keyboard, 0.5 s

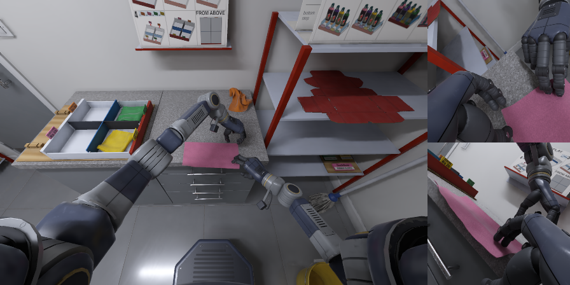R 115 645 356, -46 73 50, -49 -68 55, 58, tips 15 10 124, 24 83 125, 6 83 125, -10 40 66, -22 39 60. L 94 586 466, 1 100 -1, -100 1 7, 31, tips 15 -24 125, 24 -70 125, 7 -70 125, -10 -40 66, -21 -39 59. Base. Head 0 52. Camera 636, 0 79 61, 100 0 0

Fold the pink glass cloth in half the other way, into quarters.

R> a2 r10 w5 e1 x6 thumb 0 1 0 index -1 -1 0 ring 0 0 1 little 1 0 0 L> x1
